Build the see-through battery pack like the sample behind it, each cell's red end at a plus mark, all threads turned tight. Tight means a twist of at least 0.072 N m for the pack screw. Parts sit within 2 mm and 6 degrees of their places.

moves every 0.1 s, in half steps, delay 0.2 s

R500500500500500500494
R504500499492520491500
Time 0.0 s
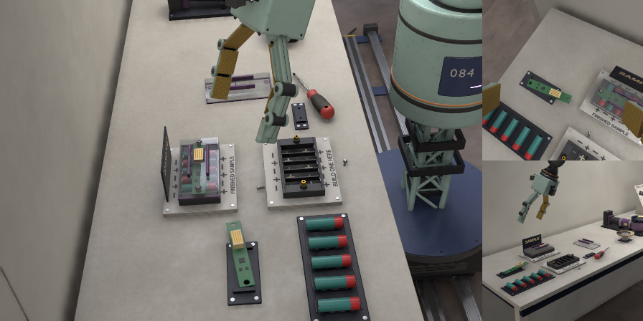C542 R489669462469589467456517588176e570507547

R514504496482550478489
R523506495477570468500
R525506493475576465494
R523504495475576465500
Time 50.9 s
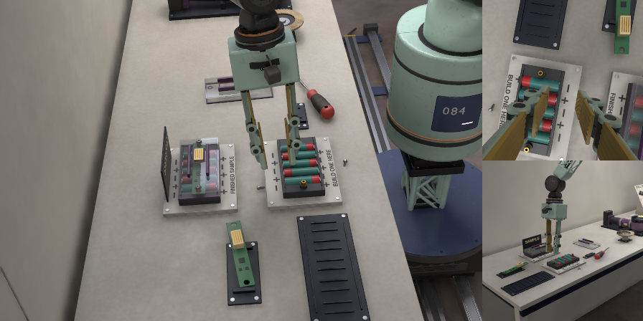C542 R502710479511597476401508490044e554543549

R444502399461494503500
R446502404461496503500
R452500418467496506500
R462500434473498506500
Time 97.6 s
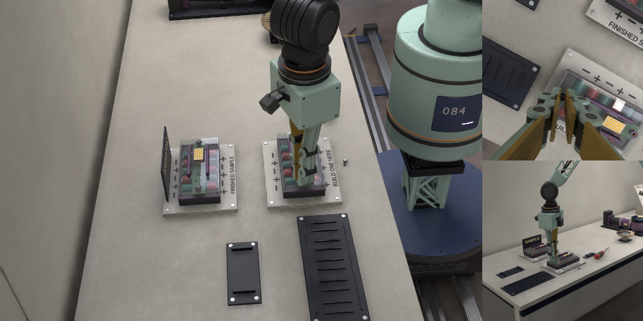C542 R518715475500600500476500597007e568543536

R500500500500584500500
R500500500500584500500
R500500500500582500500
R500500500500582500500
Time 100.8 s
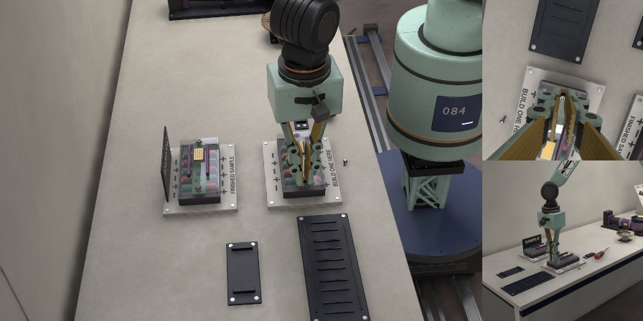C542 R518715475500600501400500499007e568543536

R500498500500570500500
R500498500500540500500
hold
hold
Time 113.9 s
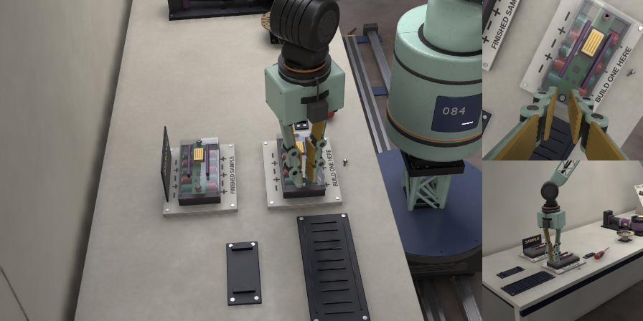C542 R518715475500600500585500552020e568543536

R500500500500418500500
R500500500500418500500
R500502500500418500500
R500502500500428500500
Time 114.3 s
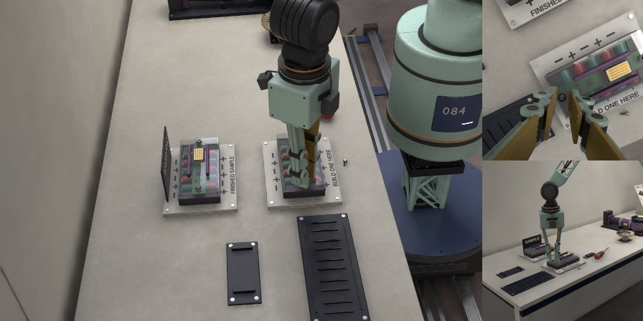C542 R518715475500600500546500589020e568543536

R500502500500458500500
R500500500500486500480
hold
hold
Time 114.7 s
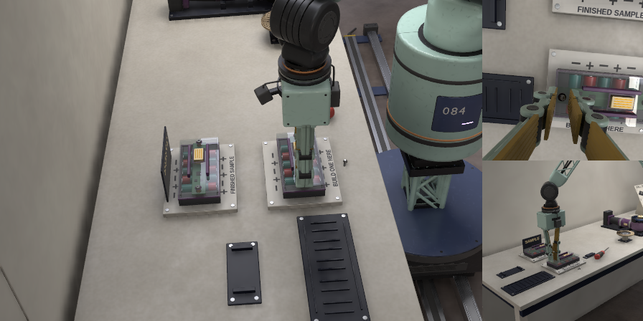C542 R518715475500600500498500600020e568543536

hold
hold
hold
hold
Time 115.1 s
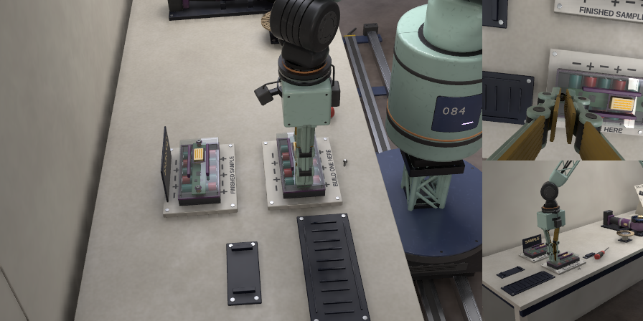C542 R518715475500600500499500600007e568543536

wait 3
R500502500
hold
hold
R500502500500534500500
R500502500500568500500
R500502500500584500500
R500502500500584500500
R500502500500584500500
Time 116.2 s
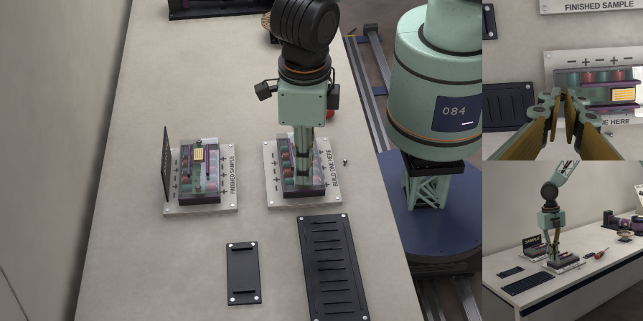C542 R518715475500600500523500597007e568543536

R500502500500584500500
R500502500500584500500
R500502500500582500500
R500502500500582500500
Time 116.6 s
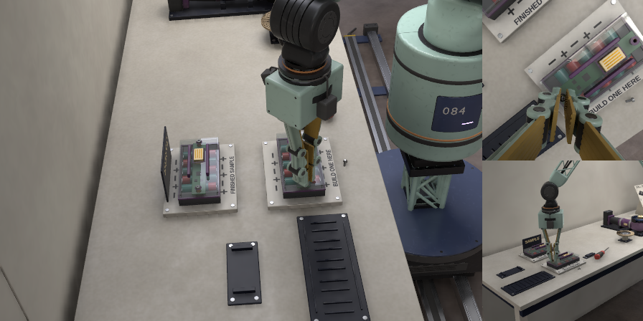C542 R518715475500600500580500560007e568543536

R500502500500582500500
R500502500500584500500
R500502500500584500500
R500502500500584500500
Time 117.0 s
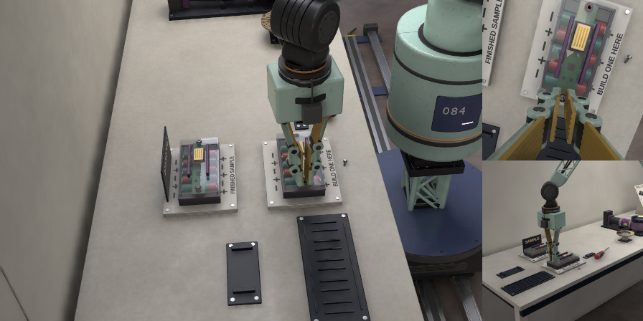C542 R518715475500600500600500503007e568543536

R500502500500582500500
R502502501500582500500
R502502501500584500500
R502502501500584500500
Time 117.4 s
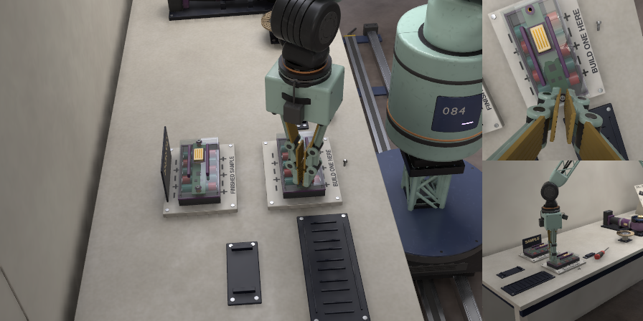C542 R518715475500600500583500444007e568543536

R502502501499582497500
R502502501499582497500
R502502501500584500500
R502502501502584501500
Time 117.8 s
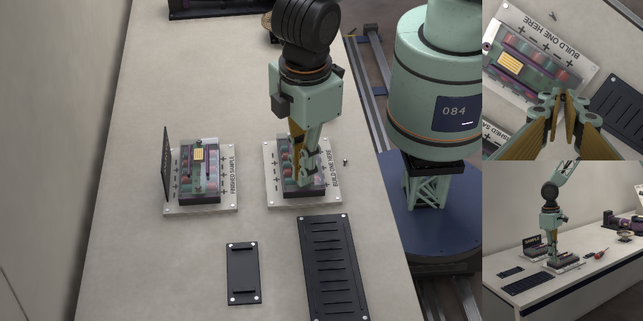C542 R518715475500600500542500409007e568543536

R502502501500582500500
R502502501499582497500
R502502501498582499500
R502502501500584500500
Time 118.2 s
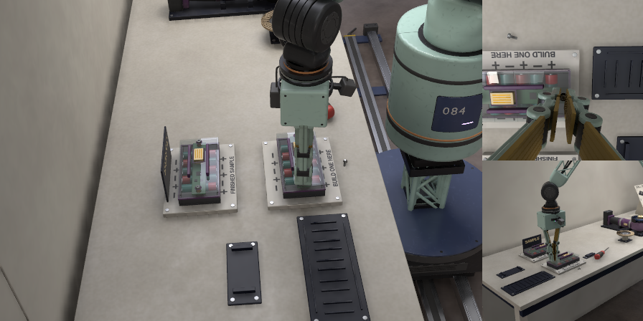C542 R518715475500600500474500403007e568543536

R503500499500584500500
R501500498501582498500
R501500498501582498500
R501500498498582499500
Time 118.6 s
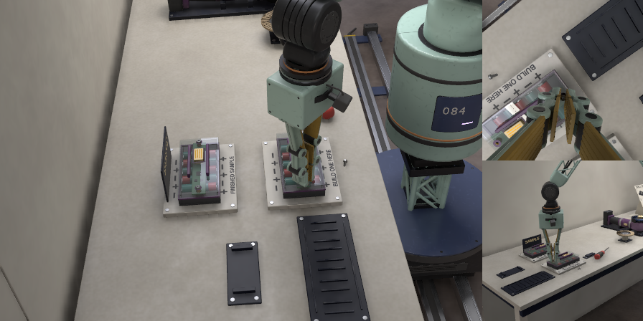C542 R518715475499600500423500436007e568543536

R500500500497582501500
R500500500499584502500
R500500500501584498500
R500500500501582498500
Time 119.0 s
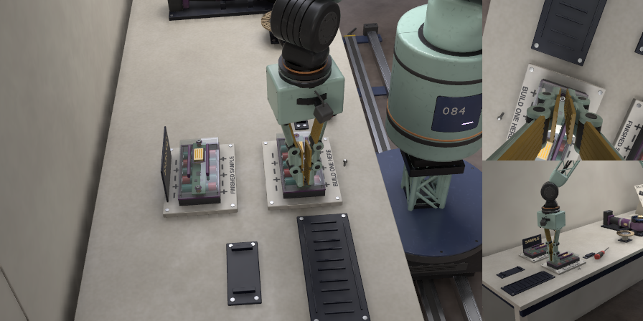C542 R518715475499600499400499492008e568543536

R500500500500566500500
R500500500499536502500
R500500500500510500510
R500500500500500500505
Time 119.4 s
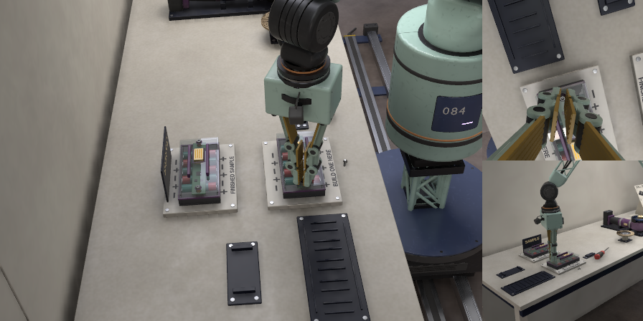C542 R518715475500600500410500544008e568543536

hold
R502502501500500500500
R500502500
hold
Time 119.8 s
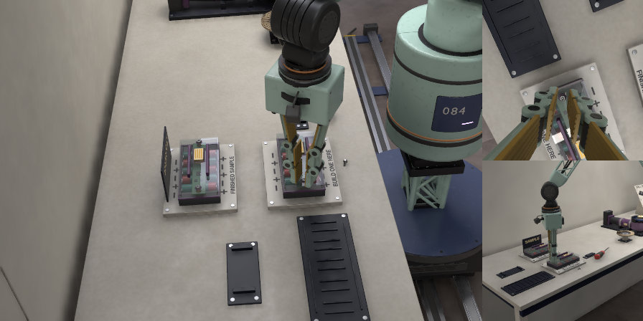C542 R518715475500600500411500545014e568543536

hold
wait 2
R506470506
R510444514500494500500
R517450520501468498500
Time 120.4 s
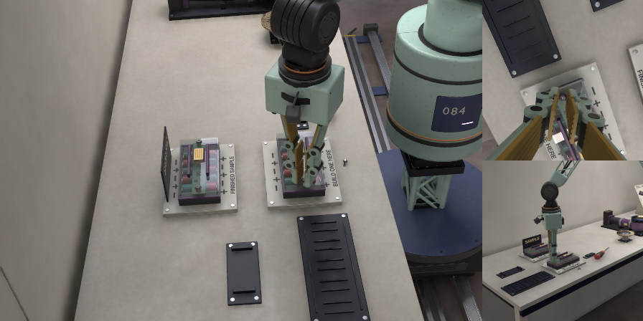C542 R518715475500600500411500545013e569542537

R517482520503440497503
R517500518503422499503
R517498518500416500500
R515500517500416500500
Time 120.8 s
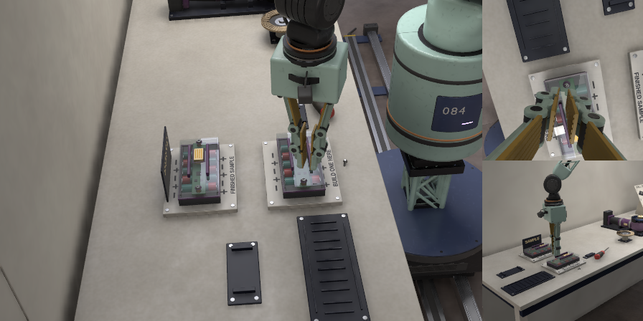C542 R521707479500600501401500517014e574537542

R515500517500416500500
R517502520501416498500
R518504522501416498500
R518504522500416500503
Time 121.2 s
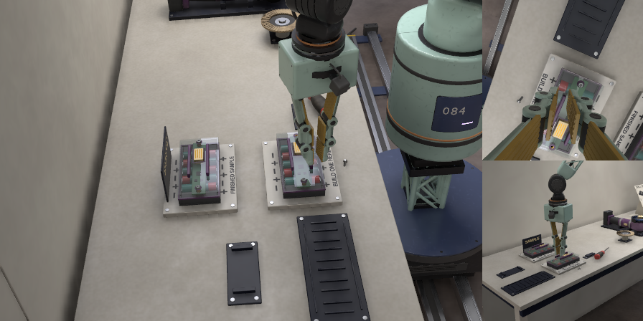C542 R525707483500600500410500455016e576535545

R520504523500416500500
R520502523500416500500
R522504524503418499500
R522504524503418499500
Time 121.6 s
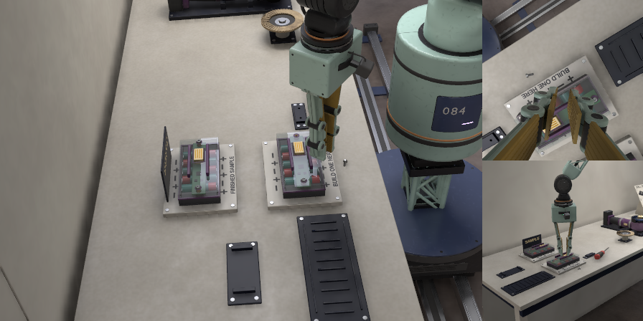C542 R529708488499600499454499411019e578533548

R520506523501416498500
R518504522500416500500
R518504522500416500503
R519504521502416501500
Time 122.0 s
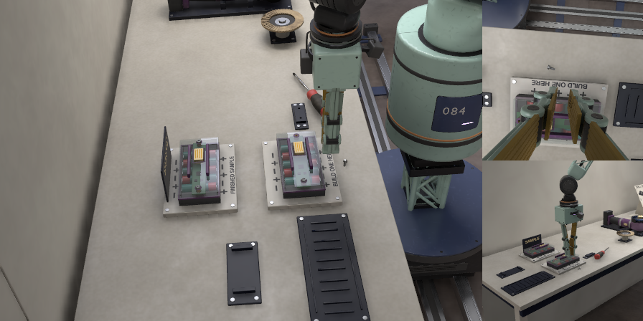C542 R533709493500600499514499401019e581532551

R517506520503416499500
R516506516501418498500
R514506515500418500500
R515508517500420500500
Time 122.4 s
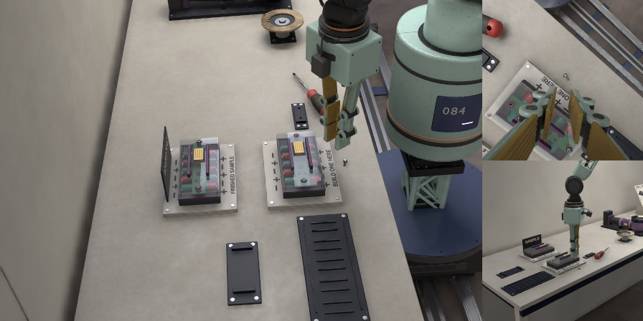C542 R537709497499600500563500423022e582531552

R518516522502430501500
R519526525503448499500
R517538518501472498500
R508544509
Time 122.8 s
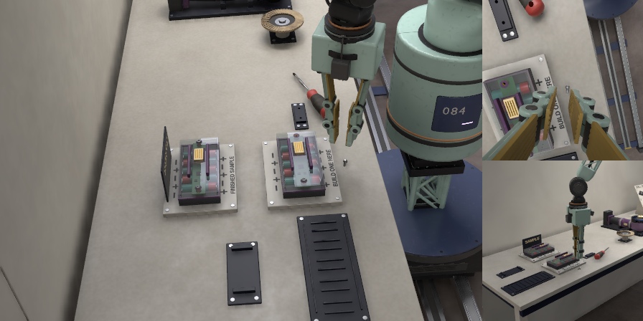C542 R540713501500600500597500474022e582531553

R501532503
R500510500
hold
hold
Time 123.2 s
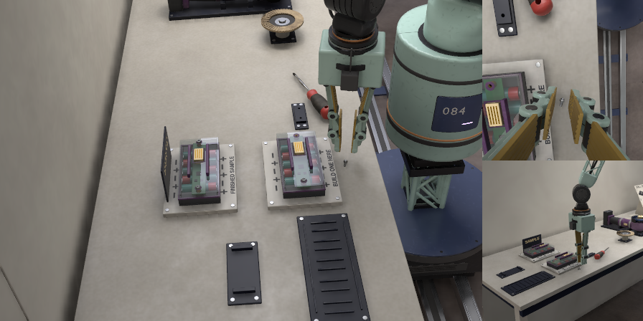C542 R542720503500600500598500482022e579533549

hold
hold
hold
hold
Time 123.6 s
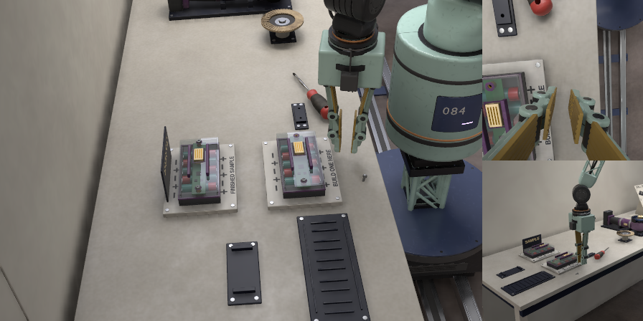C542 R542719503500600500598500482022e579533549

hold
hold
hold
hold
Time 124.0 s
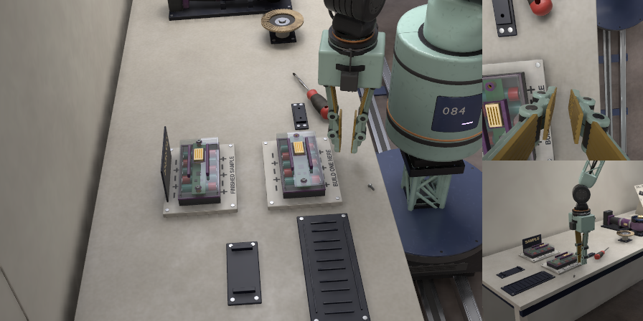C542 R542719503500600500598500481022e579533549

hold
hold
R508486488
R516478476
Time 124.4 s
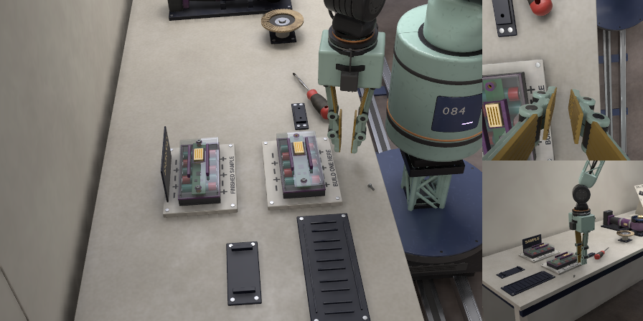C542 R542719503500600500598500481022e579533549

R522492471501498503500
R517516474
R512520483
hold
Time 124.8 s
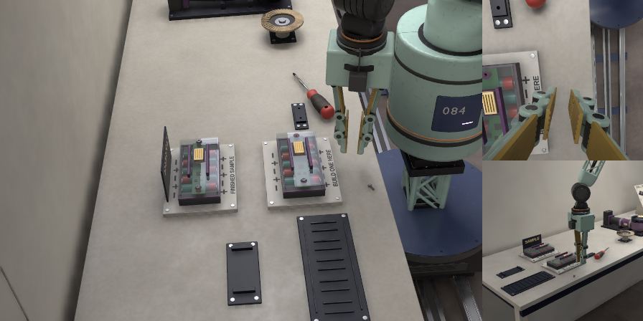C542 R546718498499600501598501482022e582533547

hold
hold
R505484491
R514472477
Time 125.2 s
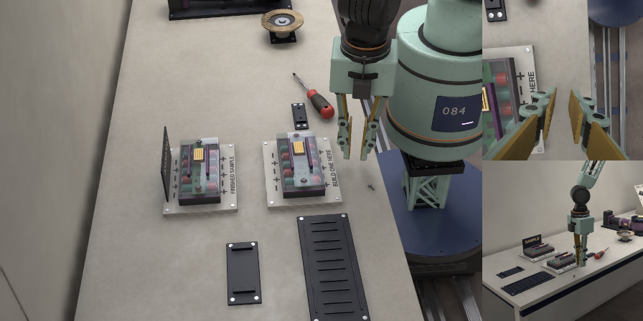C542 R546719497499600500598501482022e582533545

R524482457
R528506444499500497500
R524520451
R518522470
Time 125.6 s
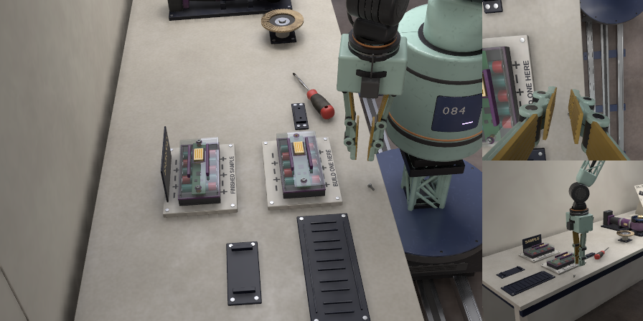C542 R550716489499600500598501482022e586533543

R509514486
hold
hold
hold
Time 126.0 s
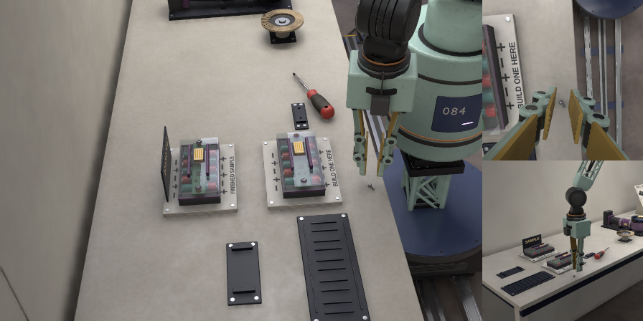C542 R553719485500600500598500482022e585535539

R498486499500488500500
R495472496500472500500
R493478496500448500500
R491498495500430500500
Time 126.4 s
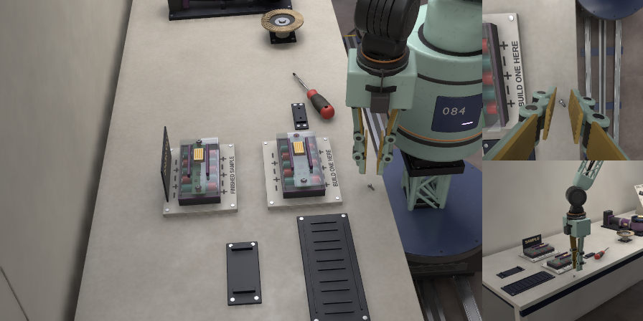C542 R552717485500600500600500492022e586534541

R493510496500422500500
R492510498500424500500
R494512498500442500500
R495516496500464500500
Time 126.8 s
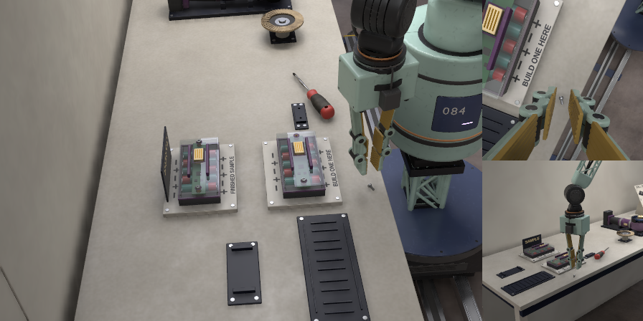C542 R551717484501600500590500544022e585535540

R497514497500482500500
R498506499
hold
hold
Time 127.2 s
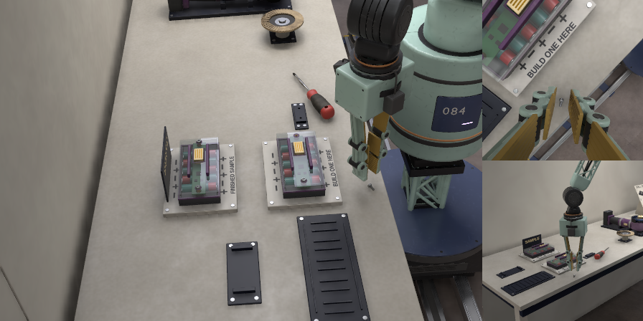C542 R550720483501600500581499559022e583536538

R500518500499502502497
R502534501499504502500
R501540498
R500532500
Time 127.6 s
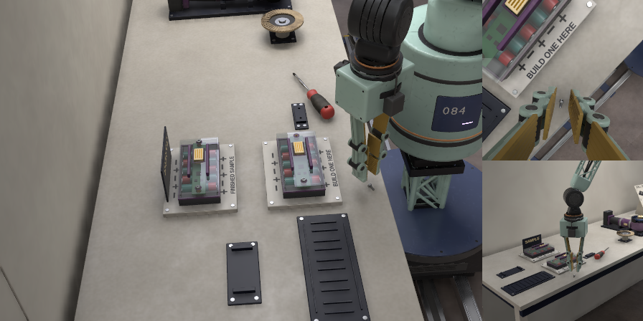C542 R550723483500600500581500558022e582538536

R500518500
R500506500
hold
R500502500
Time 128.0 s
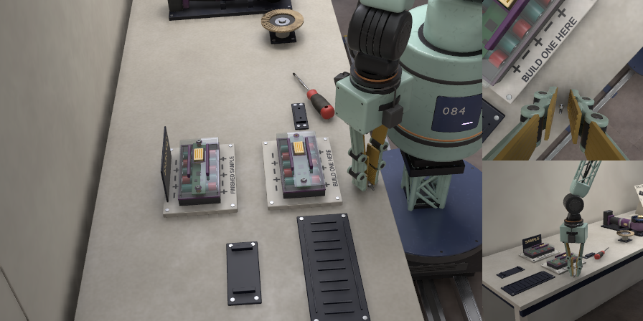C542 R550727483500600500582500558019e580540533

R500502500500500500491
R500502500500500500491
R500502500500500500491
hold
R500500500500500500489
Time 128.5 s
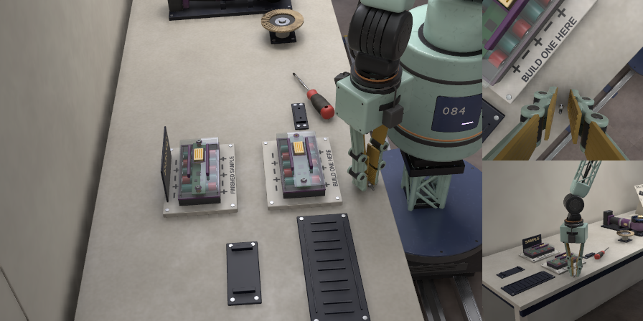C542 R550727484500600500582500558011e580540533

hold
hold
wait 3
R500466500
R497432501500504500500
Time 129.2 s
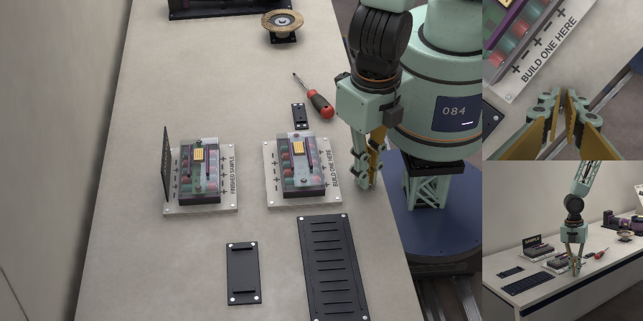C542 R550727484500600500582500558008e580540533

R488422513502518494500
R474442523504536487500
R473466527503558478500
R478480523503574471500
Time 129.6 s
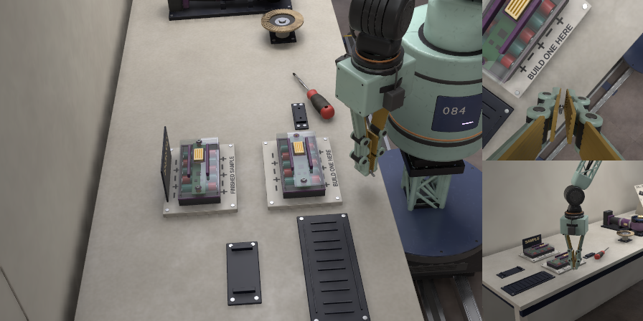C542 R549716484500600499585500553008e584535541

R479492521502580467500
R477492520503580463500
R474494521501580463500
R474494523502578461500
